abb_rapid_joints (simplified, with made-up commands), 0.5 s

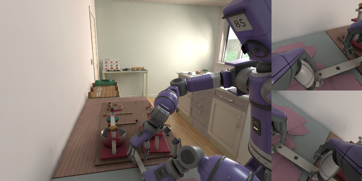R joints 94 17 -98 83 47 -52 61, 553 61 52, -3 6 -100, 92 38 0, 34, tips 15 22 124, 24 71 125, 6 72 126, -10 40 66. L joints 42 46 -41 112 22 -65 78, 506 178 34, 13 -35 -93, -93 -38 1, 9, tips 15 -28 124, 15 -60 126, 7 -45 63, -10 -43 56. Torso joints 487. Base. Camera 519 630 542, 9 -96 -28, -100 -9 0
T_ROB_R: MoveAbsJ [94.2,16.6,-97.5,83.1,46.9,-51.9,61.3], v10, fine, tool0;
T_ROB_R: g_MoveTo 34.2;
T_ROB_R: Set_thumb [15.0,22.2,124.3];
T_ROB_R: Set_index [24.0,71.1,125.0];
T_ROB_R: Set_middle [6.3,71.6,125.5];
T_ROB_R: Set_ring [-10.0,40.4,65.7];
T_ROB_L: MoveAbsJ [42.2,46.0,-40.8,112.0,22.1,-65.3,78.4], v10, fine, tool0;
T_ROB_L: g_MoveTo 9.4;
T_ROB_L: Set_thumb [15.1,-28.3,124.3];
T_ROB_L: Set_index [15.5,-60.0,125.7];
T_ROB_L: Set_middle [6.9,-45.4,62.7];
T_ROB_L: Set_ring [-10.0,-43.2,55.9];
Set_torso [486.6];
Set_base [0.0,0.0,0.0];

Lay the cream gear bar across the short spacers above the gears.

T_ROB_R: MoveAbsJ [92.0,15.9,-98.6,80.7,44.9,-49.3,61.8], v50, fine, tool0;
T_ROB_R: Set_middle [6.2,71.1,125.5];
T_ROB_R: Set_ring [-9.9,40.3,65.4];
T_ROB_L: MoveAbsJ [42.2,46.0,-40.9,111.9,22.1,-65.2,78.4], v10, fine, tool0;
T_ROB_L: g_MoveTo 0.0;
T_ROB_L: Set_thumb [16.7,-48.7,118.1];
T_ROB_L: Set_index [19.0,-39.4,117.8];
T_ROB_L: Set_middle [6.9,-45.4,62.6];
T_ROB_L: Set_ring [-10.0,-42.8,55.9];
